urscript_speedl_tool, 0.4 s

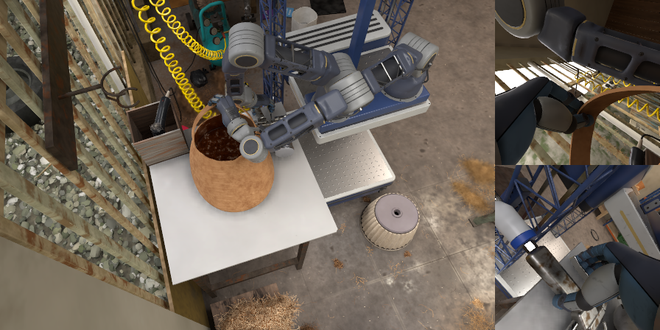R -26 1238 912, 0 100 0, 91 0 42, 57, tips 12 6 105, 18 77 106, 3 75 105, -11 74 103. L -161 920 717, -61 47 63, 12 85 -52, 0, tips 13 -29 105, 18 -41 105, 4 -39 106, -10 -38 102. Camera 1256, -6 88 47, 100 7 0

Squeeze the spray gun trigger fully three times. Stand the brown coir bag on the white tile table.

speedl(in_tool([0.000, 0.000, 0.000, 0.00, 0.00, 0.00]), a=5) # right
rq_move(10) # right
set_thumb([-0.001, -0.025, 0.001]) # right
set_index([0.000, 0.019, 0.000]) # right
set_middle([0.000, 0.015, -0.001]) # right
set_ring([0.000, 0.014, -0.002]) # right
speedl(in_tool([0.000, 0.000, 0.000, 0.00, 0.00, 0.00]), a=5) # left
rq_move(254) # left
set_thumb([0.000, 0.000, 0.000]) # left
set_index([0.000, 0.000, 0.000]) # left
set_middle([0.000, 0.000, 0.000]) # left
set_ring([0.000, 0.000, 0.000]) # left
